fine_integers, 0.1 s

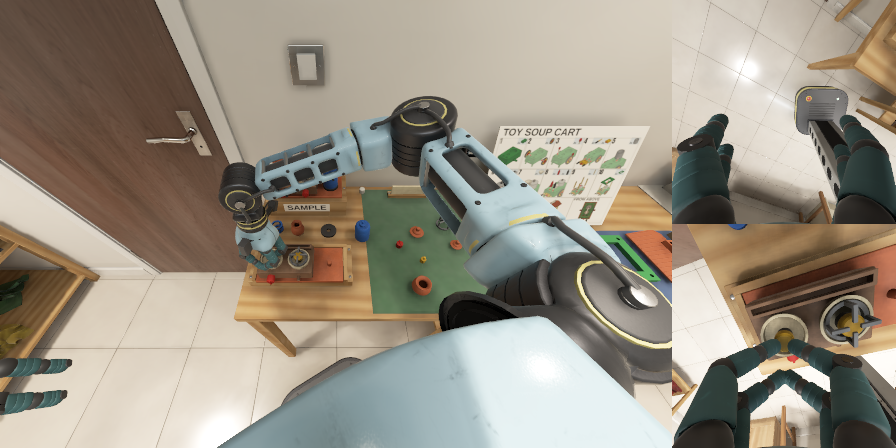R 426 -7 106, -6 8 -100, -69 -73 -2, 6, tips 19 -11 128, 19 12 129, -19 5 127, -19 -4 127. L 289 331 258, 0 0 -100, 0 -100 0, 112, tips 19 66 131, 19 -66 131, -19 -66 131, -19 66 131. Base. Head -28 53. Camera 114 -33 593, 54 -29 -79, -47 -88 0
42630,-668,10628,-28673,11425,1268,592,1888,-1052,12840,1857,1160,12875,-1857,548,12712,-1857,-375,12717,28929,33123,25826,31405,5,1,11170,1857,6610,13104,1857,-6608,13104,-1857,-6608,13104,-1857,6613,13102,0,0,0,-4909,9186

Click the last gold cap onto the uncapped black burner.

42702,-648,10761,-28665,11390,1572,0,1888,648,12040,1857,-1540,11375,-1857,-1452,11512,-1857,1625,11417,29211,33113,25806,31420,7,-12,11170,1857,6610,13104,1857,-6608,13104,-1857,-6608,13104,-1857,6614,13101,-4,3,0,-4906,9181
